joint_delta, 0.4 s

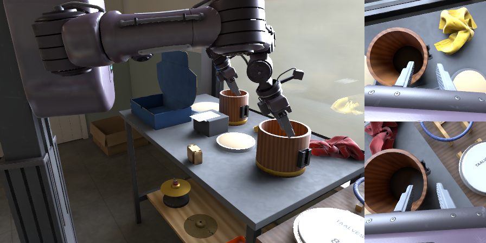R joints 96 21 -104 81 -71 -19 -18, 629 -99 167, 44 -10 -89, -22 -98 0, 44. L joints 59 49 -47 76 -74 -31 -82, 652 343 166, 45 0 -89, 0 -100 0, 44. Torso joints 718. Base. Camera 160 -779 507, 20 91 -37, 97 -23 -3

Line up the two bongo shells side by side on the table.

R453480476426569487452460 L490460471416583504428460
